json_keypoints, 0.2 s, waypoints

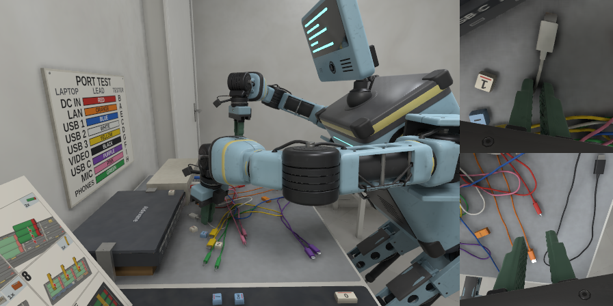R 510 -181 207, 3 2 -100, 35 -94 0, 23. L 615 101 14, 16 -12 -98, -64 -77 -1, 10. Base. Camera 524 805 398, 2 -97 -25, -100 -2 -3
{"right": {"points": [506.7, -182.8, 326.5, 502.9, -160.9, 206.7, 517.9, -201.1, 206.5]}, "left": {"points": [595.6, 115.8, 131.4, 605.5, 89.5, 13.8, 624.6, 112.4, 14.1]}, "base": [0.0, 0.0, 0.000]}

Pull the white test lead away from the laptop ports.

{"right": {"points": [506.7, -182.9, 326.7, 502.9, -161.0, 206.8, 517.9, -201.2, 206.6]}, "left": {"points": [593.9, 115.4, 130.9, 601.7, 87.5, 13.2, 623.4, 113.4, 13.4]}}
